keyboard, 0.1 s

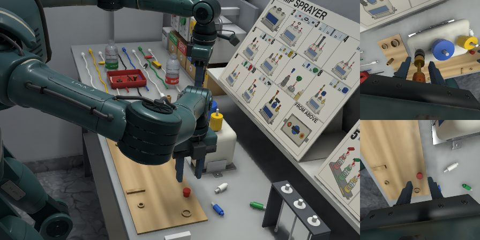R 66 622 795, 0 100 -1, 93 0 36, 40. L 93 493 1073, 0 100 1, -20 1 -98, 46. Base. Camera 689, 4 50 86, 100 -7 0

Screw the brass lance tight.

L> q12
